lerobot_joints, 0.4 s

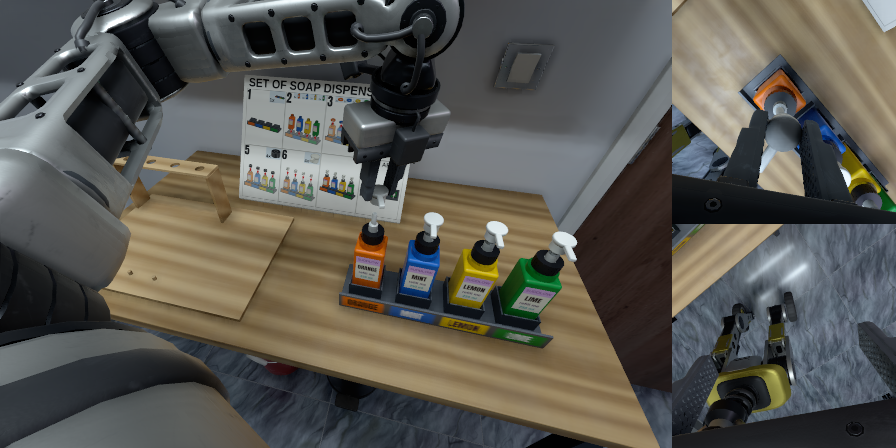R joints 149 47 -102 101 136 -113 59, 310 -211 444, 0 0 -100, 0 -100 0, 110. L joints 104 47 -89 112 -85 103 -57, 414 206 233, 9 15 -98, 86 -51 0, 26. Torso joints 481. Base. Head 37 42. Camera 107 50 470, 59 45 -67, 60 -80 0
{"right_j1.pos": 149.0, "right_j2.pos": 47.2, "right_j3.pos": -101.9, "right_j4.pos": 101.0, "right_j5.pos": 136.5, "right_j6.pos": -112.9, "right_j7.pos": 59.3, "right_grip.pos": 100, "left_j1.pos": 104.1, "left_j2.pos": 47.1, "left_j3.pos": -88.7, "left_j4.pos": 111.8, "left_j5.pos": -85.0, "left_j6.pos": 103.0, "left_j7.pos": -56.7, "left_grip.pos": 24, "t1.pos": 480.7, "forward.pos": 0.0, "left.pos": 0.0, "turn_left.pos": 0.0, "pan.pos": 37.0, "tilt.pos": 42.1}

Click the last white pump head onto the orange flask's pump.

{"right_j1.pos": 149.0, "right_j2.pos": 47.2, "right_j3.pos": -101.9, "right_j4.pos": 101.0, "right_j5.pos": 136.5, "right_j6.pos": -112.9, "right_j7.pos": 59.3, "right_grip.pos": 100, "left_j1.pos": 103.0, "left_j2.pos": 48.4, "left_j3.pos": -88.4, "left_j4.pos": 112.3, "left_j5.pos": -85.3, "left_j6.pos": 101.6, "left_j7.pos": -61.0, "left_grip.pos": 14, "t1.pos": 480.7, "forward.pos": -0.2, "left.pos": 0.0, "turn_left.pos": 0.0, "pan.pos": 36.8, "tilt.pos": 42.0}
